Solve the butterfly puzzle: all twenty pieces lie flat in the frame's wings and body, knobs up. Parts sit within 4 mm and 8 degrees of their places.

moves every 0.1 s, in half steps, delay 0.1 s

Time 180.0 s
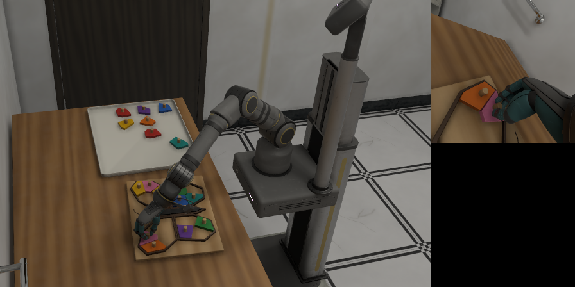C536 R467804551495600503415498448009t512527605i520549605m505548605e534726623

R500486500t500495499i500506500m500507500
R500474502t500492499i500509500m500509500
R498454506500502500500t500494500
R498442516500504500500t500497500
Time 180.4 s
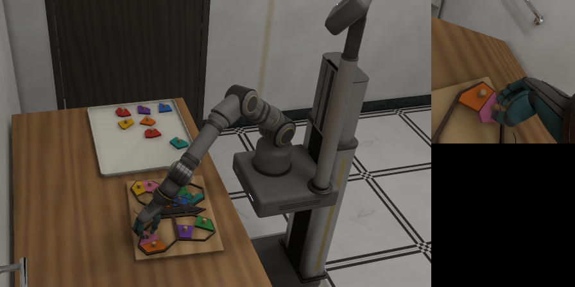C536 R467801551495600503415498448021t512521604i520556605m505556605e534726624

R495446538500510500500
R493462564500514500500
R489480600500522498500
R486492630500530498500
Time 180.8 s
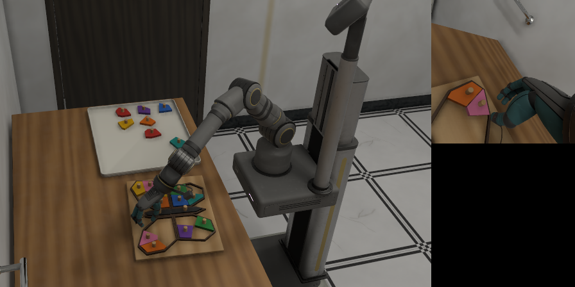C536 R467794558495600503412497452026t512520604i520558605m505558605e537722628

R482496656498536498500
R480498666498538498500
R480500670500538498500
R480500672500540498500
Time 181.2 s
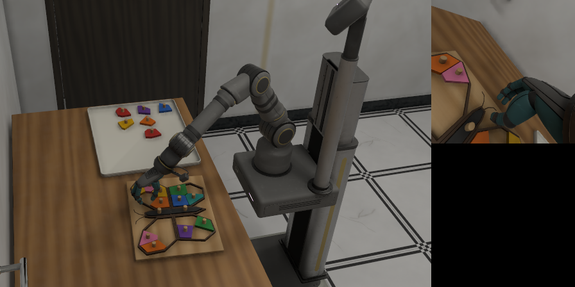C536 R464793582497600503405498470026t512520604i520558605m505558605e543714636

R480500672500540498500
R480500672500540498500
R480500672500540498500
R480500672500540498500
